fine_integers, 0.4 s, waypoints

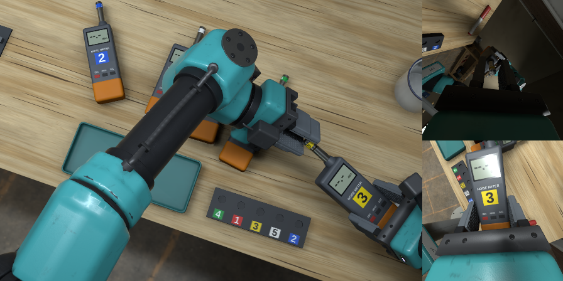R 579 -226 148, 37 61 -70, 85 -53 -1, 55. L 670 -110 176, -22 -87 -43, 41 -49 77, 27. Camera 491 11 920, 21 2 -98, 11 -99 0
57902,-22639,14825,-22652,-12556,-9490,5471,66995,-10978,17632,20325,2966,-4987,2719

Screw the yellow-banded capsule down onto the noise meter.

57893,-22651,14872,-22634,-12549,-9511,4477,66647,-11004,17413,20592,9675,-10860,2719
